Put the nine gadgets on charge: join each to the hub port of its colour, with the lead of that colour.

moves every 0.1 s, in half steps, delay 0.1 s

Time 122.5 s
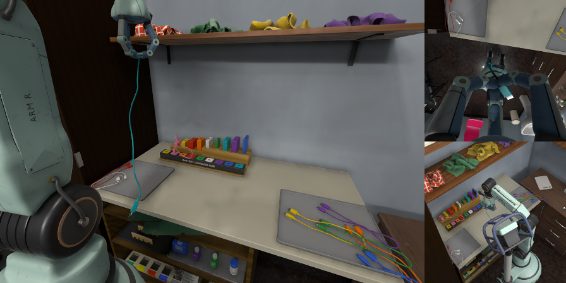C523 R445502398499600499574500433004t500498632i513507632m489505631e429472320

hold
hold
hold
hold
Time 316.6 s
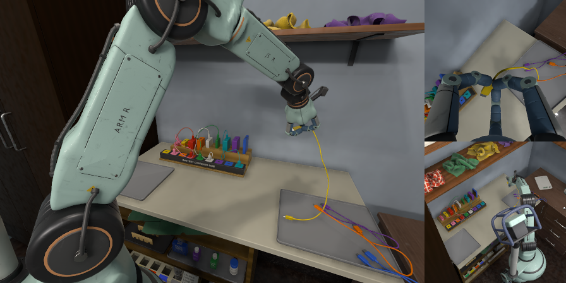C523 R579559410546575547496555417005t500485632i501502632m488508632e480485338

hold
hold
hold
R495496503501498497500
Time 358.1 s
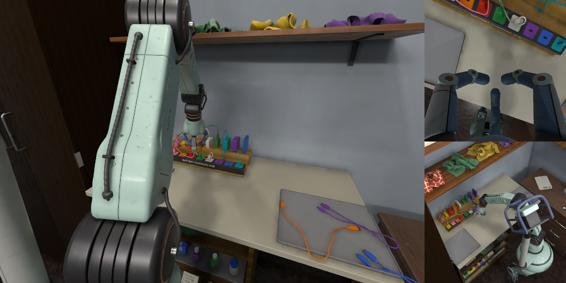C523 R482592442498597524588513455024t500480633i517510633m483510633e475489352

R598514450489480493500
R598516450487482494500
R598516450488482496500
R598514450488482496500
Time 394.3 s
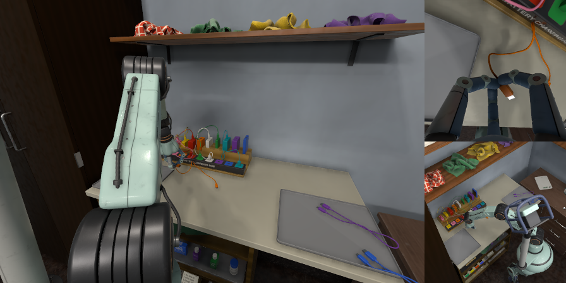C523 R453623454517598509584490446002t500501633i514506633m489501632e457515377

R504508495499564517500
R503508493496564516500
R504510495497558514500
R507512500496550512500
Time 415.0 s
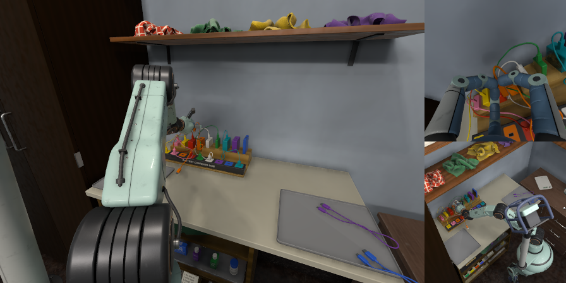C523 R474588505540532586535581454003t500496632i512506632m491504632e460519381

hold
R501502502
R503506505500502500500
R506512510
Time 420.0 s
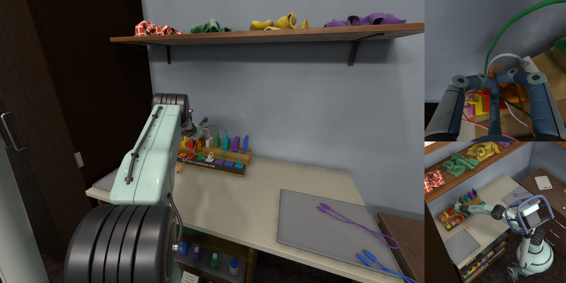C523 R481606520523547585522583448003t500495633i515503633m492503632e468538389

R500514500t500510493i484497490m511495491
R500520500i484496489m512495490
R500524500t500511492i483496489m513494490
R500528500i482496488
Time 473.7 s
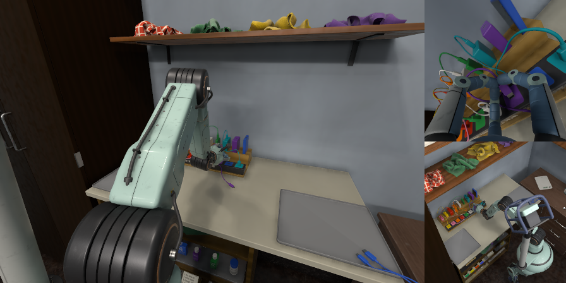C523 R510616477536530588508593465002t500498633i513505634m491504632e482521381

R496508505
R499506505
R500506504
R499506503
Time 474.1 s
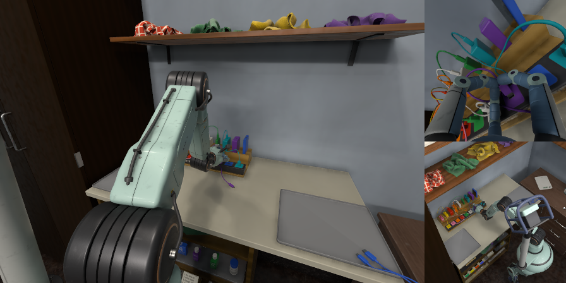C523 R510618478536530588508593465002t500498633i513505634m491504632e482523382

R498508504
R498508504
R501498497t500507494i488496493m508497495
hold
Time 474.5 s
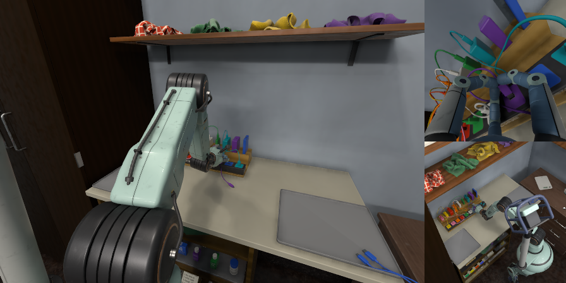C523 R510619479536530588508593465002t500497634i513504633m491504632e482524382

hold
R500502500
hold
hold
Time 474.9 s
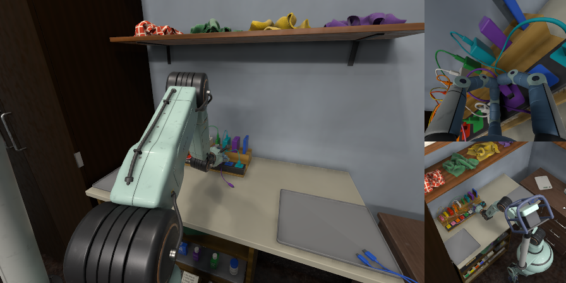C523 R510618479536530588508593465002t500497633i513505633m491504632e482523382

Rt500508493i488496492m509496494
hold
R499500498
Rt500508494
R499502498
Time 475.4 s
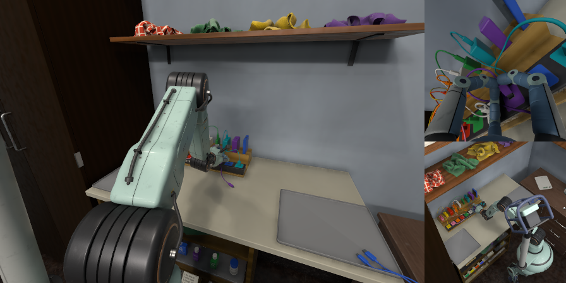C523 R510618478536530588508593465002t500498633i513505633m491504632e482523382

R501504497
R501506497
R499508498
R500500500
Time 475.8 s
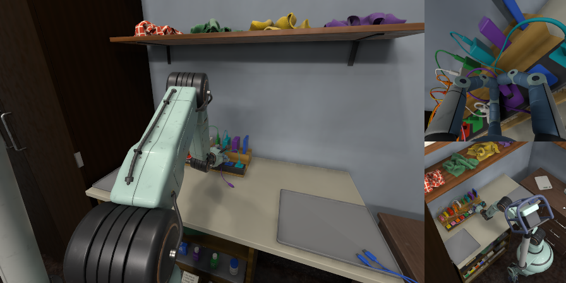C523 R510618478536530588508593465002t500497634i513504633m491503632e482524382

hold
hold
hold
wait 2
R500498500
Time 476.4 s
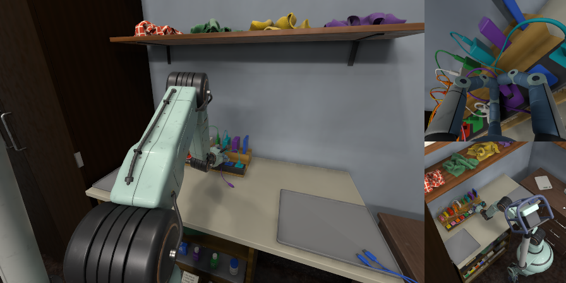C523 R510618478536530588508593465001t500498633i513505633m491503632e482523382

R500496500
R500494500t500507495i489496494m508497495
R499496498t500505496i490497495m506498496
hold
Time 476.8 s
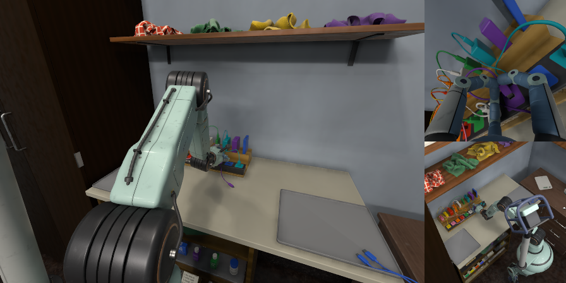C523 R510617478536530588508593465001t500498634i513505633m491504632e482523382

hold
Rt500506495
hold
hold
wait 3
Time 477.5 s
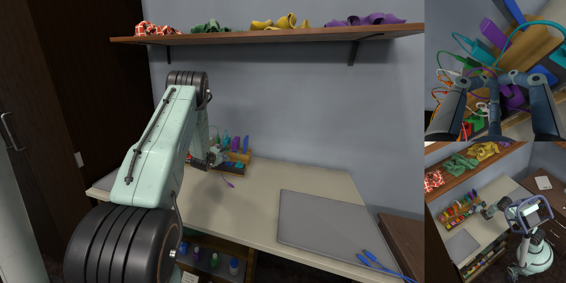C523 R510617478536530588508593465002t500498634i513505633m491504632e482523381

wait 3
R500502500
R500504500
R500504500
R500504500
R500506500
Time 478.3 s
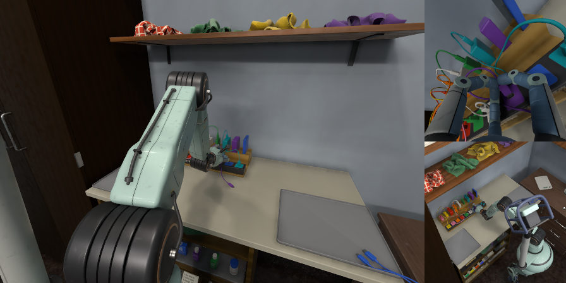C523 R510618478536530588508593465002t500498634i513505633m490504632e482523382

Rm507497496
R500500500t500507494i489496493m508497495
hold
R500500500
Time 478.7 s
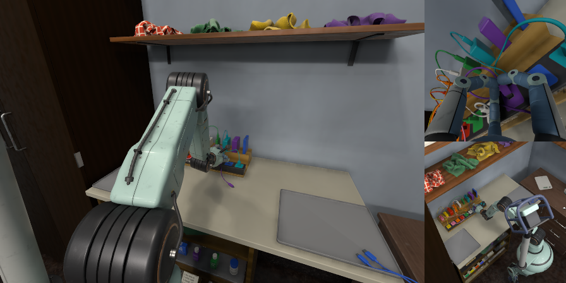C523 R510618478536530588508593465001t500498634i513505633m491503632e482523382

hold
hold
hold
R500498500t500506495i490497495m507498496
R502496499
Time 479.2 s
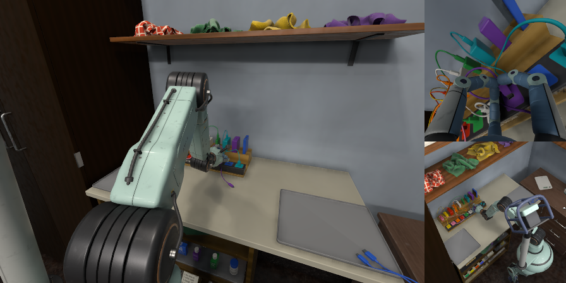C523 R510618478536530588508593465002t500498634i513505633m491504632e482523382

hold
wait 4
R499502498
hold
R499500498
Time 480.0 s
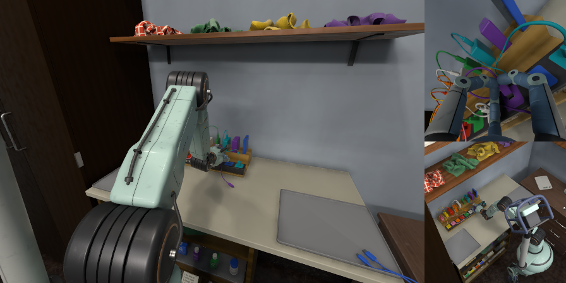C523 R510618478536530588508593465002t500498634i513505633m491504632e482523382

hold
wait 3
R500502500
R500504500
R500506500
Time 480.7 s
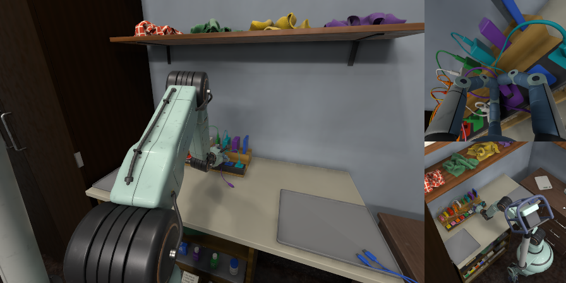C523 R510618478536530588508593465002t500498634i513505633m491504632e482523382

R500506500
R500500500i489496494m508497495
Rt500507494i488496493
hold
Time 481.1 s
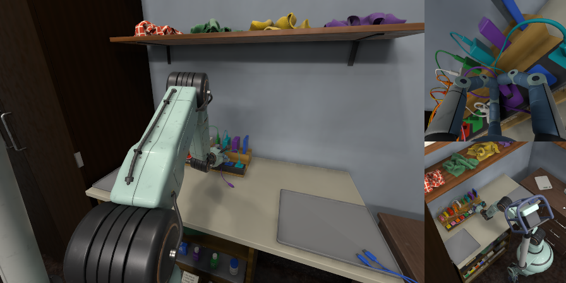C523 R510618478536530588508593465002t500498634i513505634m491503632e482523382

hold
hold
hold
R499498498t500506495i490497494m507498496
R499498498500502500500
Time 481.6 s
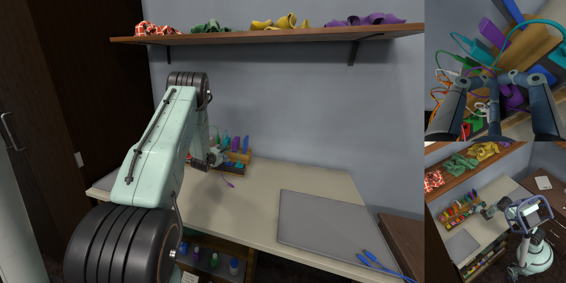C523 R510618478536530588508593465002t500498634i513505634m491504632e482523382

R500498500499512498500
R501498502500522496500
R498500501499526494500
R499500498499526494500i489496494m508497495
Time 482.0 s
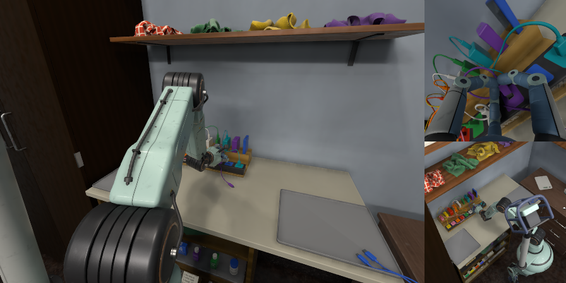C523 R510618478546530584506593464002t500498634i513505634m491504632e479524382

R499500498499516498500
R500500500500506500500i490497494m507498496
hold
hold
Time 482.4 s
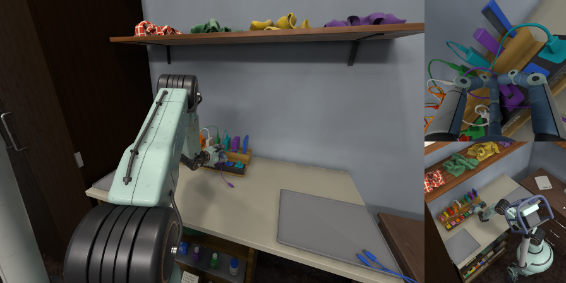C523 R511618477554529579504593463002t500498634i513505634m491504632e475525384

hold
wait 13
R499502503
R499504503
R500506500
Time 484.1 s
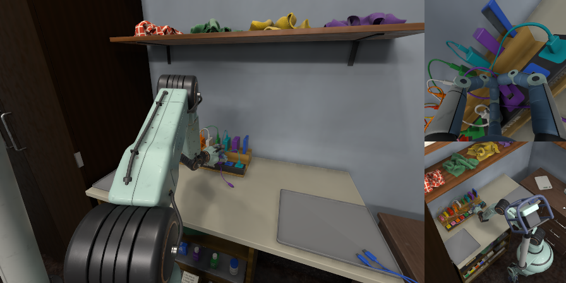C523 R510618478554529579504593463002t500498634i513505634m491504632e475525384

hold
R499506498
hold
R500500500t500507494i489496493m508497495
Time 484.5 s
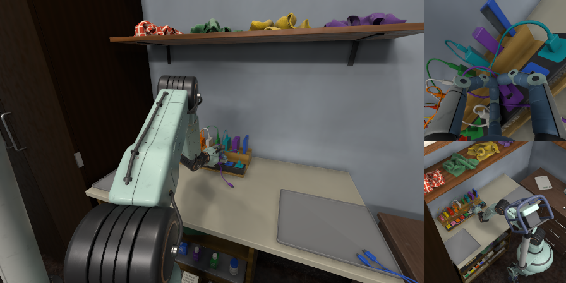C523 R511619477554529579504593463002t500498634i513505634m491503632e475526384

hold
hold
Rt500507494
hold
hold
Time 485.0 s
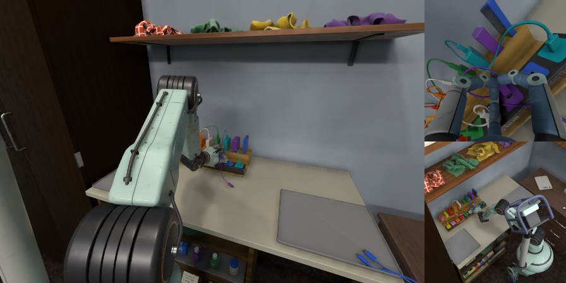C523 R511619477554529579504593463002t500498634i513505633m491503632e475526384

Rt500506495i490497494m507498495
hold
R502500499
R502502499m507498496
hold
R502504499
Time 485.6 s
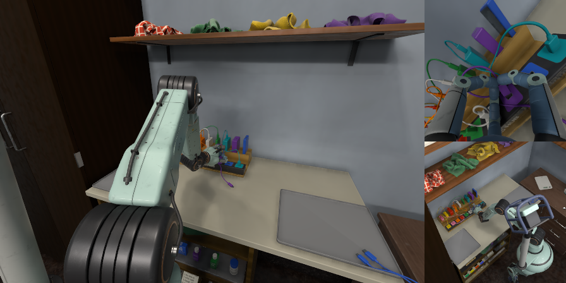C523 R511619477554529579504593463002t500498634i513505633m490503632e475526384

R502506499t500507494i489496493m508498495
R499508498i488495493m509497494
R500500500t500508493i487495492
hold
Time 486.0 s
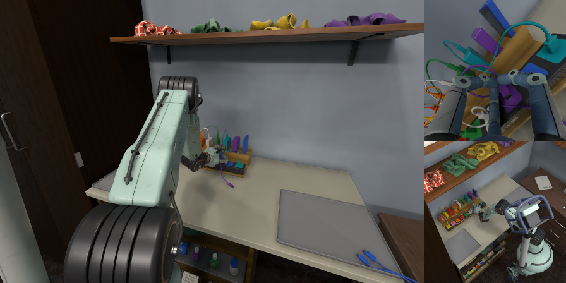C523 R511619477554529579504593463001t500498634i513505633m491502632e475526384

hold
hold
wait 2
R496498498t500506495i490496494m507499495
R492498495
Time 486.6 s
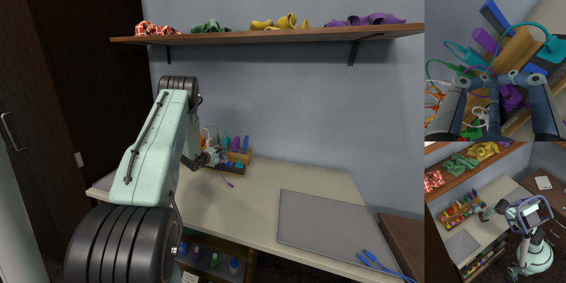C523 R511619477554529579503593463001t500498634i513505633m491503632e475526384

R491498496
R491498496m507499496
R491500496t500507494i489496493m508498495
R491500496i488496492m509497494
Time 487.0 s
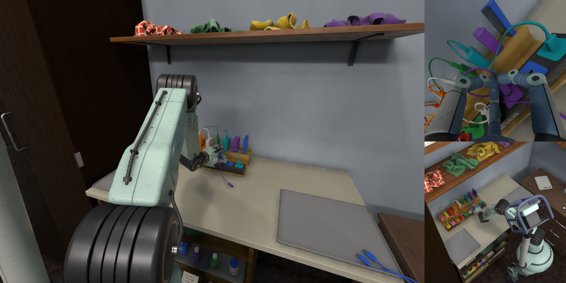C523 R509618476554529579504593463002t500498634i513505634m491503632e475525384

R493502497t500508493i487495491
hold
hold
R499502498
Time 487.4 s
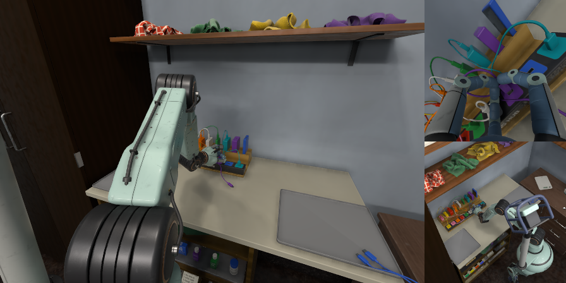C523 R509618476554529579504593463002t500498634i514504634m491504632e474525384

R502502499
R503502498
R503502498
R503500498
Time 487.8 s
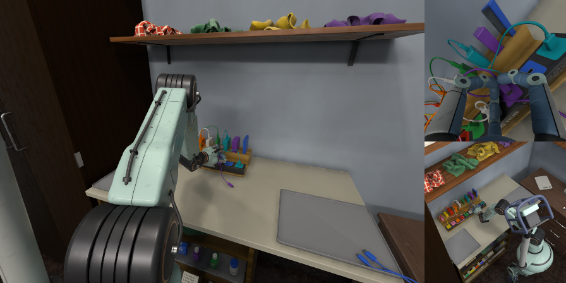C523 R509618476554529579504593463002t500498634i514505634m491504632e474525384

hold
Rt500507495i488496493m508497495
Rt500506495i490497494m507498496
hold
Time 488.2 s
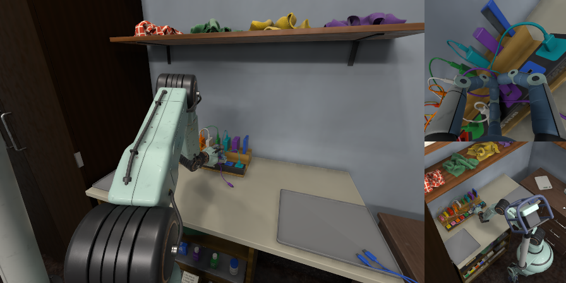C523 R510618476554529579504593463002t500498634i513505634m491503632e475525383

R500502500
R500504500
R499506498
R499506498
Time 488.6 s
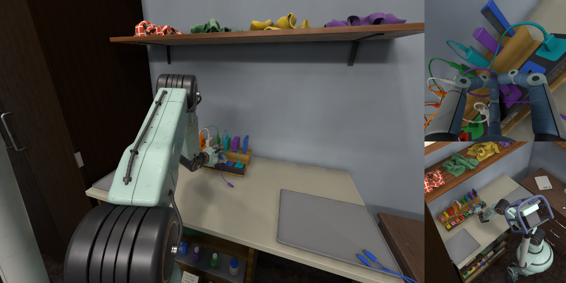C523 R510618476554529579504593463002t500498634i513505634m491503632e475525384

R498508497t500508494i488496493m509497495
R500500500500500500500i487495492m509497494
Rt500509493m510497493
Ri487495491
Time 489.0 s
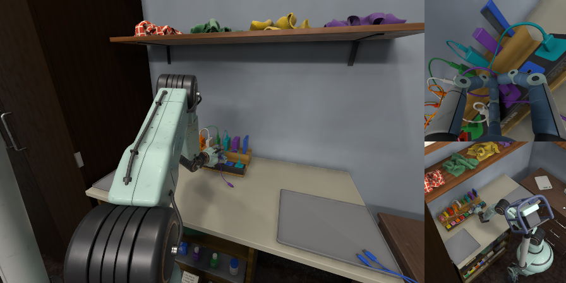C523 R510618476554529579504593463002t500498634i513505634m490503632e475525384

hold
hold
hold
R500500500497500499500i487495492m509497494
R499500498492500495500t500506495i489496494m507498496
